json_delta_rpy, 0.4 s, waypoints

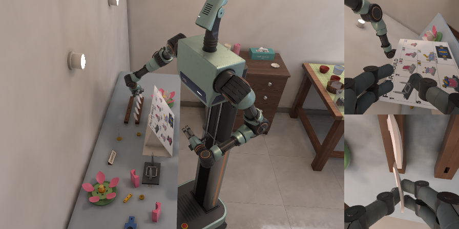R 90 -721 879, -45 -35 -82, 82 -53 -22, 0, tips 0 -6 145, 12 6 146, -12 6 146. L 139 13 1097, -15 -99 -8, -45 14 -88, 20, tips 0 19 145, 12 -18 147, -12 -18 146. Base. Camera 859 961 2192, -42 -65 -64, -86 51 5

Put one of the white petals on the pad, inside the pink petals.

{"right": {"position": {"x": 23.0, "y": -5.6, "z": 29.3}, "rotation": {"roll": -1.9, "pitch": -1.0, "yaw": 2.5}, "thumb": {"thumb_x": 0.0, "thumb_y": 20.1, "thumb_z": -11.7}, "index": {"index_x": 0.0, "index_y": -16.9, "index_z": -7.9}, "middle": {"middle_x": 0.0, "middle_y": -16.7, "middle_z": -7.9}}, "left": {"position": {"x": -0.3, "y": -0.1, "z": 0.0}, "thumb": {"thumb_x": 0.0, "thumb_y": -0.6, "thumb_z": -0.1}, "index": {"index_x": 0.0, "index_y": 0.1, "index_z": 0.1}, "middle": {"middle_x": 0.0, "middle_y": 0.1, "middle_z": 0.0}}, "base": {"forward": 0.1, "left": 0.1, "turn_left": 0.0}}
